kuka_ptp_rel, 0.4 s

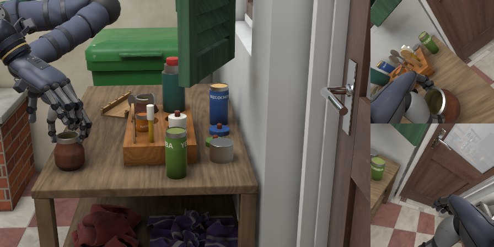R joints 106 57 -92 124 70 -80 69, 500 -200 972, 0 0 -100, 100 -1 0, 87, tips 16 -4 125, 21 97 125, 4 98 125, -12 98 121, -28 98 106. L joints 98 20 -114 137 54 -97 137, 375 70 815, 0 0 -100, -95 -30 0, 54, tips 15 -8 125, 24 -76 126, 6 -77 125, -10 -40 66, -21 -39 60. Torso joints 582. Base. Camera 1026 -1064 1321, -26 90 -35, 96 28 -1

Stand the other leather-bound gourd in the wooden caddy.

R: PTP_REL {A1 -0.12, A2 0.01, A3 -0.09, A4 0.16, A5 -0.22, A6 0.06, A7 0.18}
R: GRIP(86.7)
L: PTP_REL {A1 3.46, A2 2.33, A3 2.45, A4 1.46, A5 3.85, A6 0.27, A7 -2.14}
L: GRIP(35.6)
L: SET_thumb({thumb_x 0.9, thumb_y -15.2, thumb_z -2.9})
L: SET_index({index_x -0.9, index_y 10.1, index_z -2.2})
L: SET_middle({middle_x 0.0, middle_y 9.2, middle_z -2.5})
L: SET_ring({ring_x 0.1, ring_y 0.1, ring_z -4.4})
L: SET_little({little_x 0.6, little_y -0.2, little_z -4.4})
SET_torso({t1 1.6})
